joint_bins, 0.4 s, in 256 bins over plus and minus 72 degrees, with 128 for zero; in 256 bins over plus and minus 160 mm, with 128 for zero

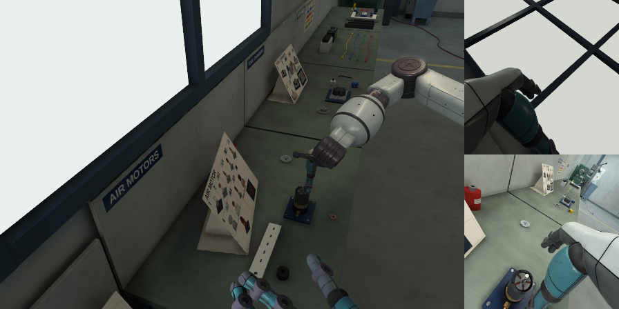R joints 112 48 -113 115 62 -105 152, 638 -299 182, 12 -4 -99, 12 -99 6, 119, tips 21 -14 152, 34 130 153, 9 130 155. L joints 30 25 37 134 49 -49 70, 570 455 601, 79 -59 17, -50 -77 -39, 119, tips 21 14 152, 30 -130 154, 6 -130 154. Torso joints 533. Base. Camera 525 738 1003, 32 -75 -58, -93 -37 -2

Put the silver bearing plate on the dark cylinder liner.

130 134 126 130 121 134 115 245 128 131 129 128 121 129 128 124 128 128 128 128 128 128 128 128 255 128 128 128 128 128 128 128 128 128 128 128 128 128
